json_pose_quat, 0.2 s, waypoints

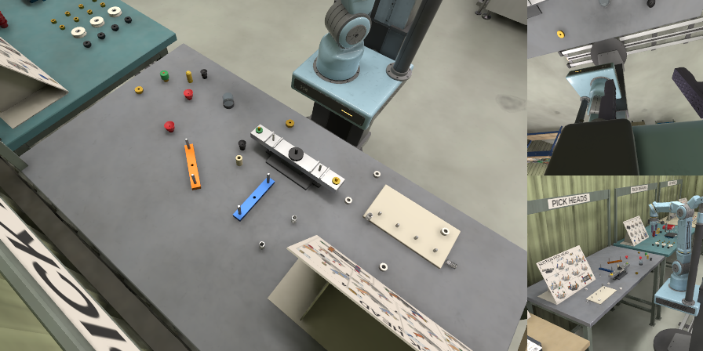R 379 -163 330, 0 0 -100, 0 -100 0, 72. Base. Camera 950 380 775, -40 -31 -86, -63 77 1
{"arm": {"position": [0.379, -0.163, 0.330], "rotation": [0.000, 1.000, 0.000, 0.000], "gripper": 0.072}, "base": [0.000, 0.000, 0.000]}

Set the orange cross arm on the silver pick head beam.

{"arm": {"position": [0.394, -0.157, 0.316], "rotation": [0.000, 1.000, 0.026, 0.000]}}
